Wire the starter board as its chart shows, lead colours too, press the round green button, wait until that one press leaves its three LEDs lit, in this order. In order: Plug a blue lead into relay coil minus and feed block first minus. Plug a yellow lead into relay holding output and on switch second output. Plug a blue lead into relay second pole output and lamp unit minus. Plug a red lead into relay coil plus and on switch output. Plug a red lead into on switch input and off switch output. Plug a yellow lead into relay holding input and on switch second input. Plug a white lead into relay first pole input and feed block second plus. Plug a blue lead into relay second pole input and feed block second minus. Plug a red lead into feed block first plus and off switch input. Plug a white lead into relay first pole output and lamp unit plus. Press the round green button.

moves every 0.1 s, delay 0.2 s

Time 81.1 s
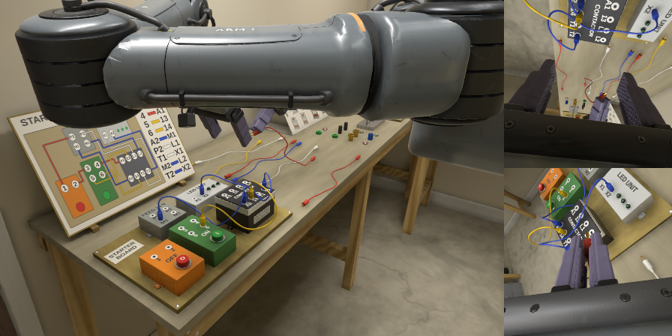C526 R503579478453561437459548577011e611513518 L490570432529587540419500559075e464514330

R490452497492513486500 L504502517
R493461498494509490500 L507503527
R496470498496505494500 L510505536
R498475499498503497500 L511505540
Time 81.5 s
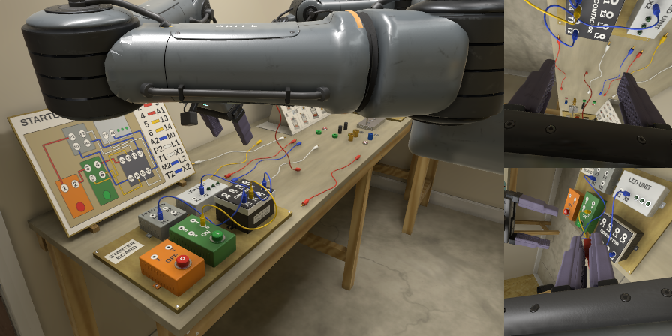C526 R498553476454564438495567574011e607502516 L492571437529587540419500559075e464514338

R499477500 L511506539
R500477500 L509510532
R500474500 L506515524
R500465500 L504521515
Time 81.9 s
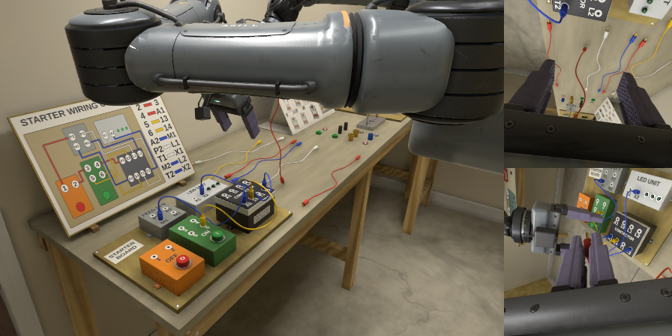C526 R497543475455564438500569572011e607499516 L496573452529587540419500559075e466514352

R499454500 L502524509e503511507
R499448500 L501525506e502510505
R500449500 L501522505e502509505
R500460500 L501517504
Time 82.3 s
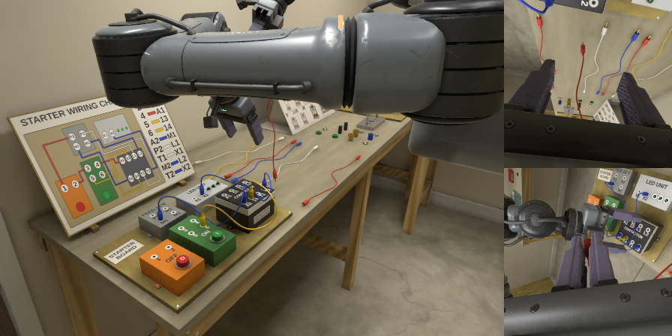C526 R497524475455564438500569572011e606490513 L498583460529587540419500559075e468519360

R500475499 L501512502
R500488499 L500505501
hold
hold
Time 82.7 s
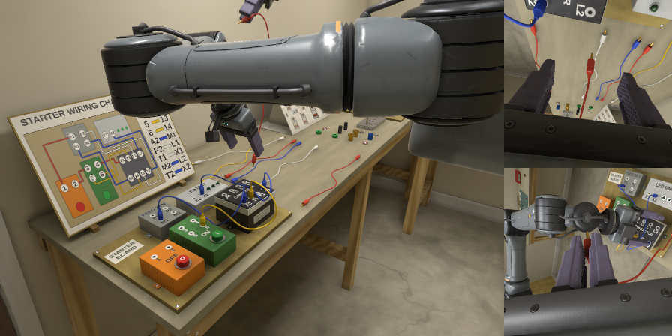C526 R497509475455564438500569572011e604483511 L498590462529587540419500559075e469522361

hold
hold
hold
hold
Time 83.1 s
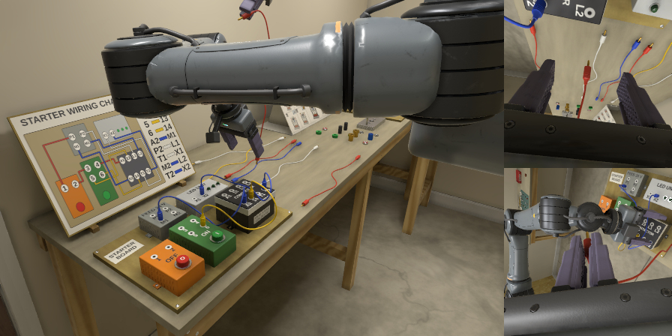C526 R497508475455564438500569572011e604483511 L498590462529587540419500559075e469522361

hold
hold
hold
hold
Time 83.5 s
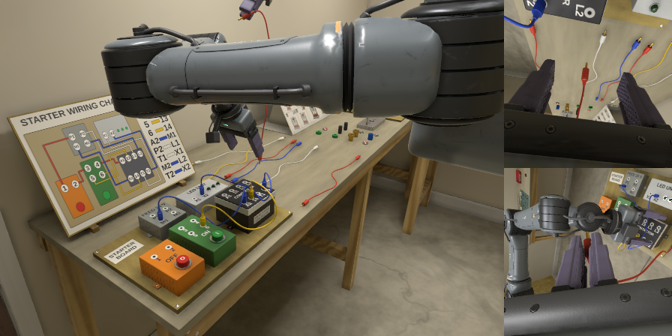C526 R497509475455564438500569572011e604483511 L498590462529587540419500559075e469522361

hold
hold
hold
hold
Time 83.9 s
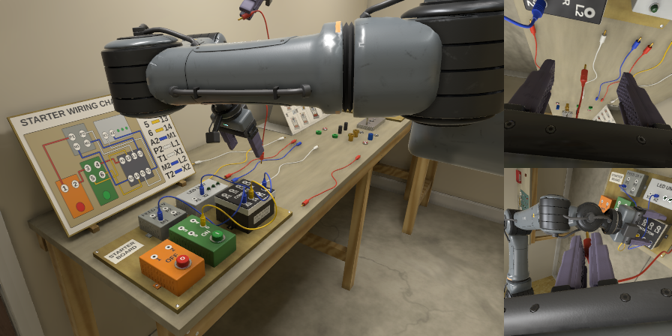C526 R497509475455564438500569572011e604483511 L498590462529587540419500559075e469522361

hold
hold
hold
hold
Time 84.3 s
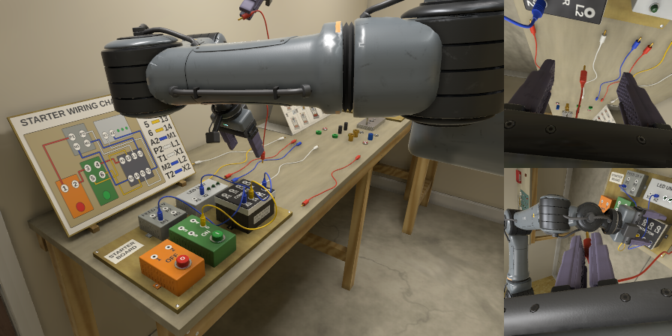C526 R497509475455564438500569572011e604483511 L498590462529587540419500559075e469522361

hold
hold
hold
hold
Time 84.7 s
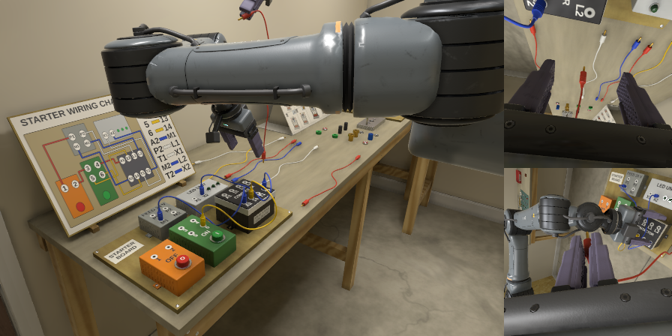C526 R497509475455564438500569572011e604483511 L498590462529587540419500559075e469522361

hold
hold
hold
hold
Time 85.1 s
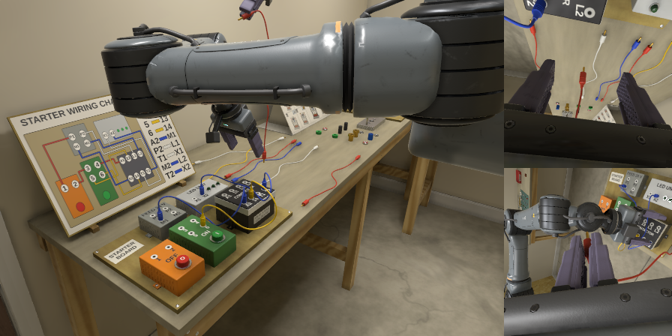C526 R497509475455564438500569572011e604483511 L498590462529587540419500559075e469522361

hold
hold
L503506504500500500460
L508513510499500500460
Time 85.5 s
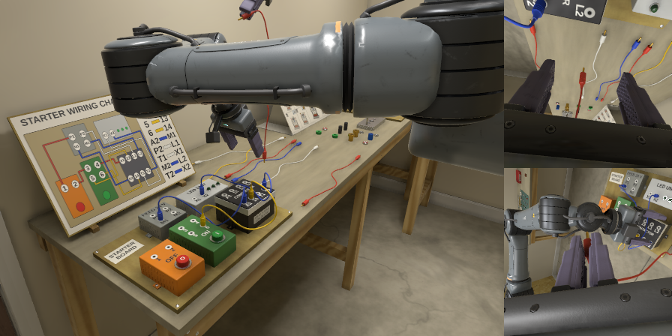C526 R497509475455564438500569572011e604483511 L498590462529587540419500559075e469522361

L513520516498500501460
L516522521497500502500
L516518522
L515510521499500501460
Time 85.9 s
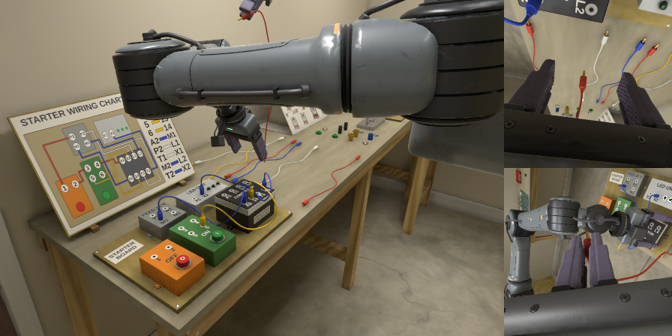C526 R497509475455564438500569572011e604483511 L501595466529588539419500559075e471524366

L512505516499500500473
L509502512
L506501507
L503500504500500500474
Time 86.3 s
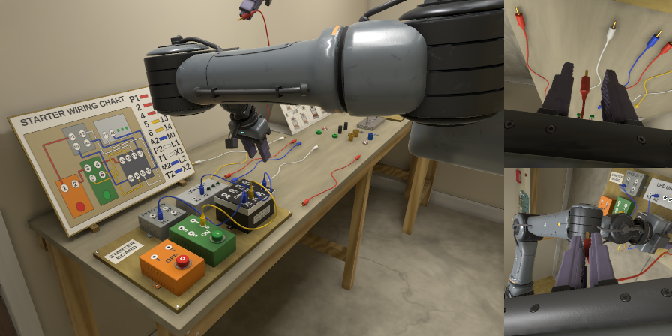C526 R497509475455564438500569572011e604483511 L508600476528589536419501559026e478527379

hold
hold
hold
hold
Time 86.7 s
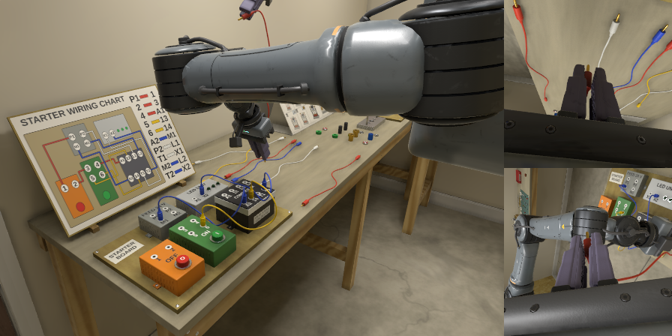C526 R497509475455564438500569572011e604483511 L509600477528589536419501559011e479527380

hold
R499505500498504496500 L499492497
R498511499496509491500 L497481494
R496519496493516484500 L494467490e491481490
R495527495491522478500 L492456487e489474486
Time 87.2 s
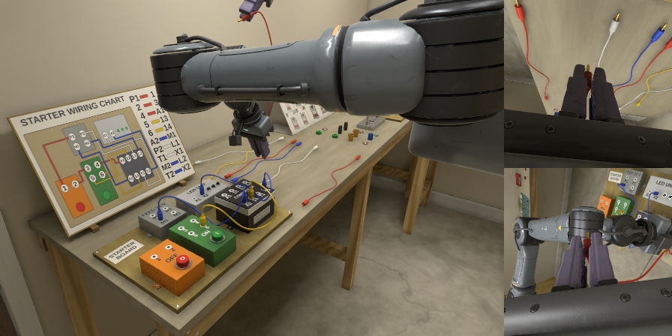C526 R496511475455565439509571570011e604484511 L509596476528589536419501559010e477525378

R494531495489526475500 L489453481
R494534495489529473500 L486457476500500500500
R494534494489530473500e486510499 L481469467
R494534494489530475500e486510498 L477481459
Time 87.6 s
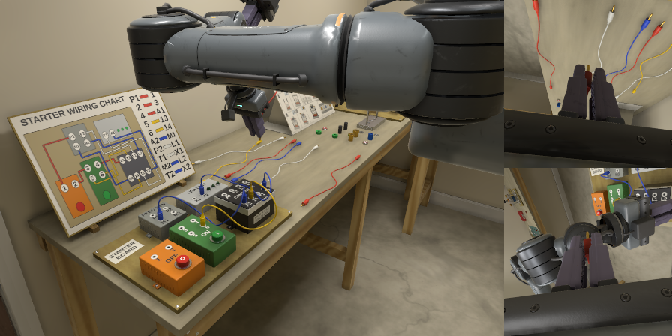C526 R494524473459573445559567545011e598489511 L504577468527589537419500559010e472514370

R495534494490531475500 L473490453501500499500
R495534494490532475500 L471495449
R494533494491533477500 L470497448501501499500e490498443
R494533495492533478500 L470498448501501499500
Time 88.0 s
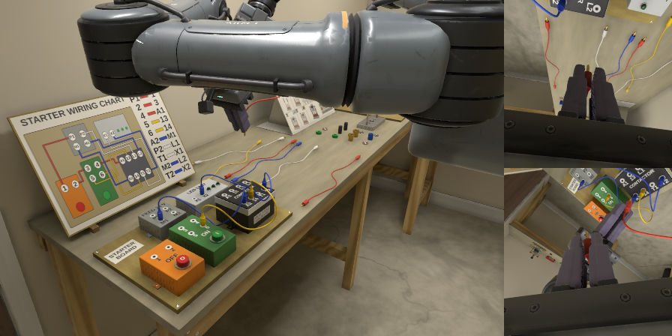C526 R492537470463579451589545505011e593493511 L494571450528588538419500559010e466513354

R495531494492531479500 L470498448501500499500
R495528495493529481500 L471498449501500500500
R496521497495522486500 L472498451501500500500
R498512498497513491500 L474498455
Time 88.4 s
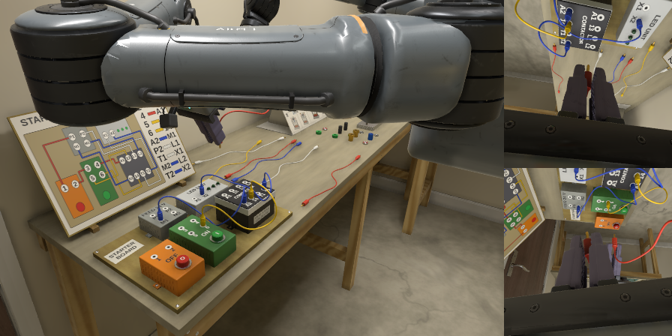C526 R489553468469585458587508451011e584501508 L479570424529587540419499559010e465513323

R499505499499506496500 L480498467
L487499479500500500500
L494499490
hold
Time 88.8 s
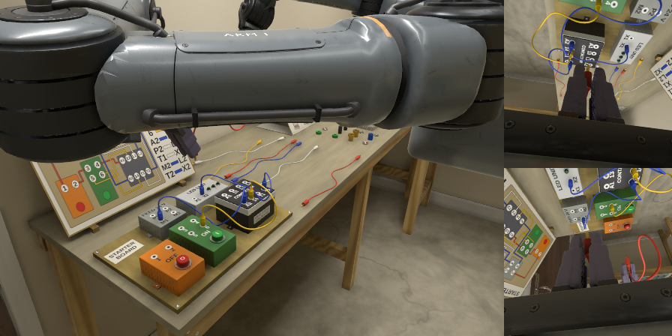C526 R488557467470587460581500441011e582503507 L471569410529587540419499559010e467513311

hold
hold
hold
hold
R500505494499500500500 L499502504e499496503
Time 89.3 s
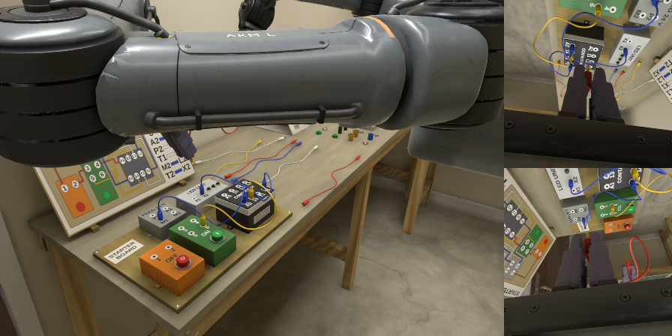C526 R488557467470587460581500441011e582503507 L470569408529587540419499559010e468513309

R499512485 L498504508e497498507
R497521473499500501500 L496506513e496502513
R496529465499500501500 L495509517500500499500e495504517
R496534462e488521496 L495515518e495505518
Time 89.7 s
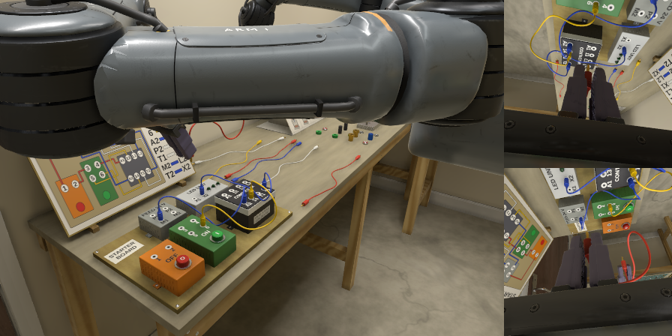C526 R488560463470586459581500441011e581504507 L469570411529587540419499559010e467512310

R496536464498500501500e489521495 L495521518501500500500
R497539472e492522495 L496534514
R499542481 L497546509
R499541488499500501500 L498551506
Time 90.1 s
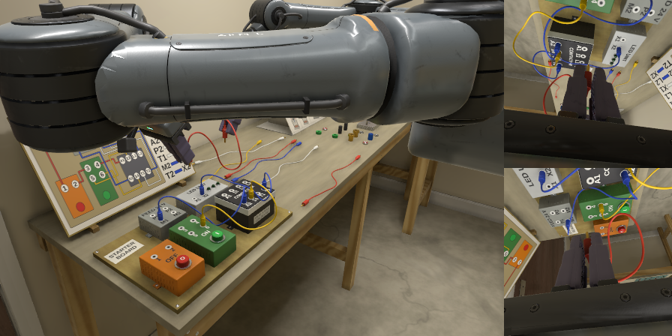C526 R486578446469585457581499441011e575516504 L467581419530586540420500559010e465517319

R499540493 L499551504
R500536496 L500545502
R500531497 L500537501
R500523499 L499525501
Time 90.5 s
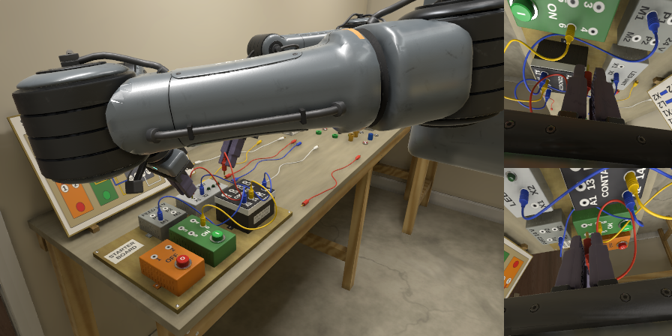C526 R486595441469584456581499441011e574526503 L466603421530586541420500559010e466527323

R500514500 L500514500
R500506500 L500506500
hold
hold
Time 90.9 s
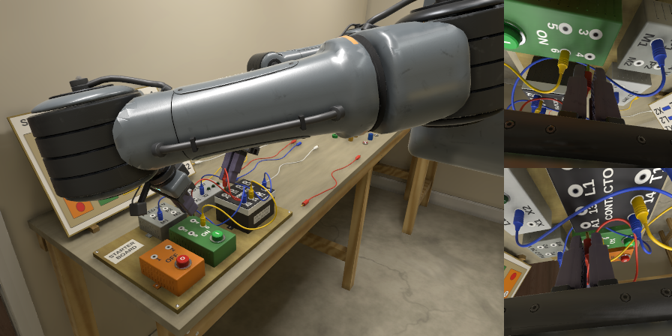C526 R486603441469584456581500441011e574530502 L466610421530586541419500559010e466530324

hold
R500500500
R499502500500500499500 L499501499
R498505499502501498500 L499504498e499497501
R498507499502501498500 L499507498e500498500
R499507499501500499500 L499506500e500502502
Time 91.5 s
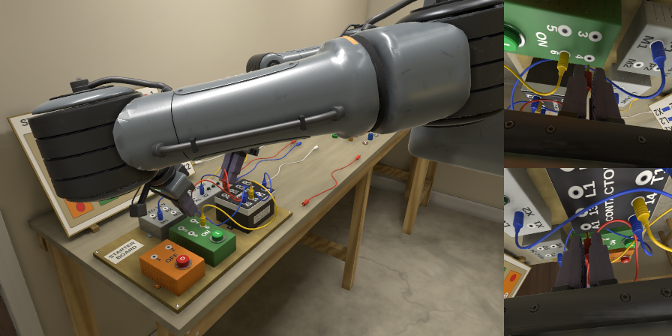C526 R485604441470585458580499441011e573530501 L466611421530586541419500559010e466530324

R501506500 L500506500
R501504500 L501504500
R501504500501500499500 L501504499499500500500
hold
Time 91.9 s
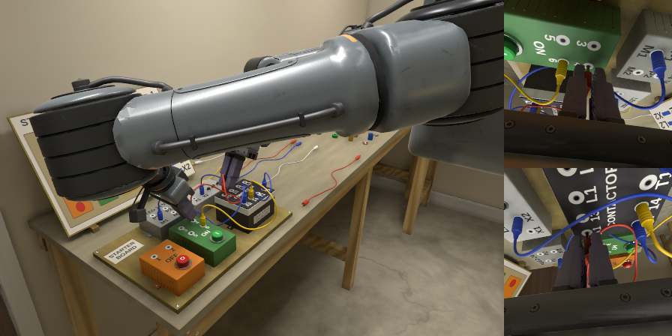C526 R485606441470586458580499441010e572531500 L466613421530586541419500559010e466530324

R501502501
hold
hold
R502504500 L501505498
R502508500 L501508497
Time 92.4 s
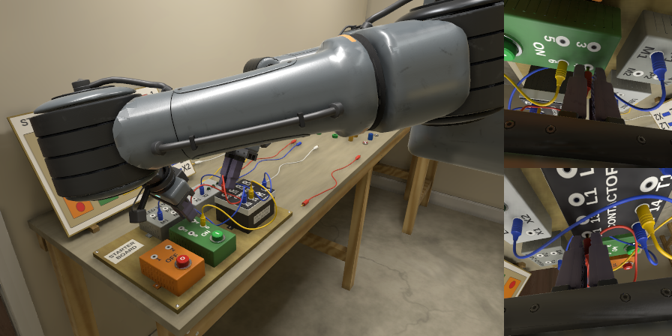C526 R485606441471586459581499441010e572530500 L466613421530586541419500559010e466530325

R503510501501500498500 L502511496498500500500
R505512501 L502513495497500500500
R506513501502500497500 L503514494496500501500
R506512501 L504514493
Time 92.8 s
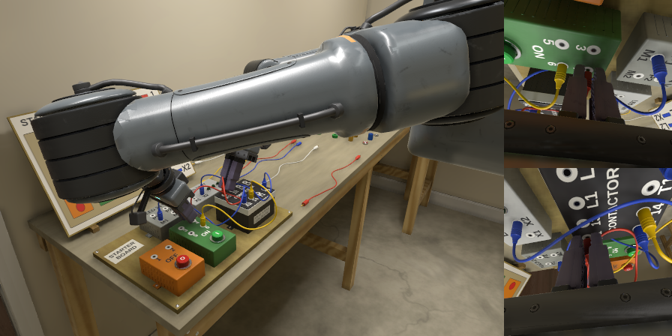C526 R485608441471586458581498441010e572532499 L466615421530586541420500559010e466531325

R506512501
R506511501 L503511494
R503507500501501499500 L502506497498500500500
R500503500500501500500 L500502499500500500500
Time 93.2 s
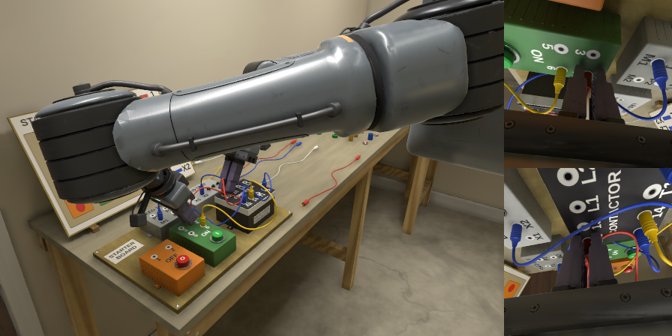C526 R485608441471586458581498441010e572532499 L466616420530587540419500559010e467531325

R500502500500500500500 L500501500
R500501500501500500500
hold
hold
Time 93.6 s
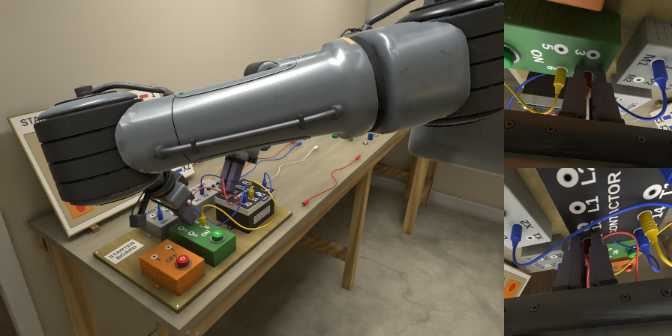C526 R485608441471586458581498441011e572532499 L466616420530586541420500559010e466532325

R500501499500500500510 L500501500500500500510
R500501500500500500507 L500501500500500500507
hold
hold
hold
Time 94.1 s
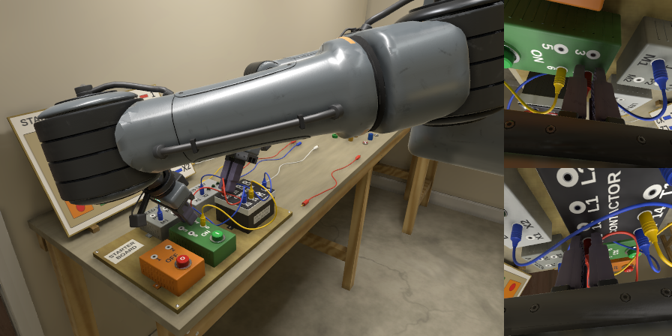C526 R485608441471586458580499441014e572532499 L466616420530586541420500560010e466532325

R499500499
hold
R500498501 L499498499
R503493504e502493504 L498493497
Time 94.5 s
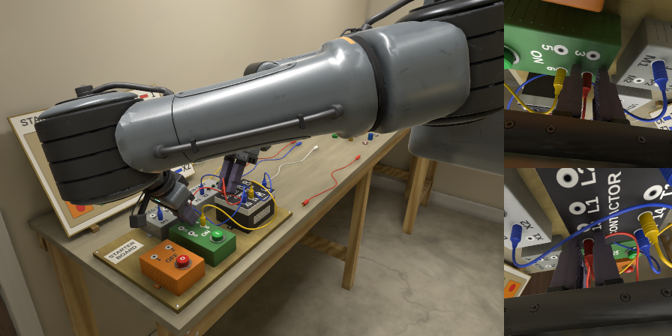C526 R485609441471586458580499441018e572532499 L466616420530586540420500559017e466532325

R505487506e506489507 L495487494
R507479509501497502505 L494478492
R509471511502492505500 L493467491
R512466510504484509500 L495456493
